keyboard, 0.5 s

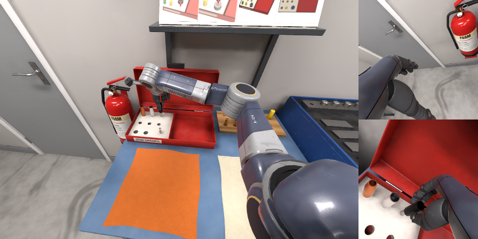R -98 404 551, 1 100 0, 10 0 99, 13, tips 13 32 124, 25 59 126, 6 61 125, -10 43 56, -22 42 51. L -479 175 207, 0 100 0, 41 0 -91, 96, tips 15 12 123, 21 -106 124, 4 -106 125, -13 -107 122, -28 -104 102. Base. Head -24 42. Camera 1352, 0 67 74, 100 0 0

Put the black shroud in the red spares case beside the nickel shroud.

R> d1 f7 w1 x13 thumb 1 0 1
